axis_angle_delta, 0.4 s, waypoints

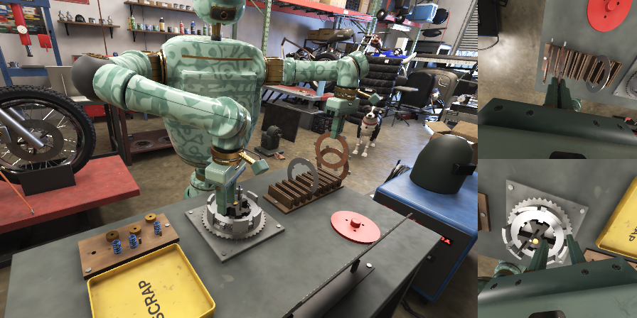R 519 -119 960, -3 4 -100, 67 -74 -5, 36. L 402 307 1056, 1 0 -100, 21 -98 0, 4. Base. Camera 951 -299 1304, -81 39 -43, 40 91 6

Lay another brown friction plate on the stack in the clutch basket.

right position: 0.0 0.2 5.7; rotation: 0.96 0.26 0.01 3.7
left position: 0.5 -2.2 8.7; rotation: -0.97 -0.25 -0.01 3.6; gripper: 0.0
base: 0.0 0.0 0.0
